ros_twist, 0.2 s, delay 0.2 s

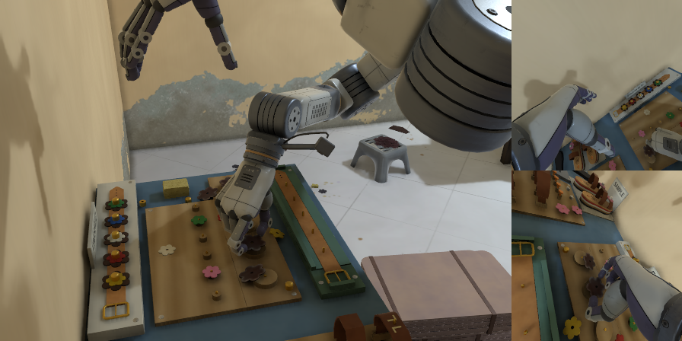R 523 -41 16, 0 0 -100, 64 77 0, 25, tips 16 19 107, 16 74 108, 6 45 63, -10 43 56, -22 42 51. L 611 27 355, 0 0 -100, -100 0 0, 96, tips 15 12 123, 21 -106 124, 4 -106 125, -13 -107 122, -28 -104 102. Base. Camera 608 659 546, -12 -87 -48, -99 14 -1

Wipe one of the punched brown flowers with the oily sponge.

right_twist: {linear: {x: -0.001, y: -0.003, z: -0.015}, angular: {x: 0.00, y: 0.00, z: 0.00}}
right_gripper: {position: 0.010}
right_thumb: {thumb_x: 0.000, thumb_y: 0.000, thumb_z: 0.000}
right_index: {index_x: 0.000, index_y: 0.000, index_z: 0.000}
right_middle: {middle_x: 0.000, middle_y: 0.000, middle_z: 0.000}
right_ring: {ring_x: 0.000, ring_y: 0.000, ring_z: 0.000}
right_little: {little_x: 0.000, little_y: 0.000, little_z: 0.000}
left_twist: {linear: {x: 0.000, y: 0.000, z: 0.000}, angular: {x: 0.00, y: 0.00, z: 0.00}}
left_gripper: {position: 0.096}
left_thumb: {thumb_x: 0.000, thumb_y: 0.000, thumb_z: 0.000}
left_index: {index_x: 0.000, index_y: 0.000, index_z: 0.000}
left_middle: {middle_x: 0.000, middle_y: 0.000, middle_z: 0.000}
left_ring: {ring_x: 0.000, ring_y: 0.000, ring_z: 0.000}
left_little: {little_x: 0.000, little_y: 0.000, little_z: 0.000}
cmd_vel: {linear: {x: 0.000, y: 0.000}, angular: {z: 0.00}}
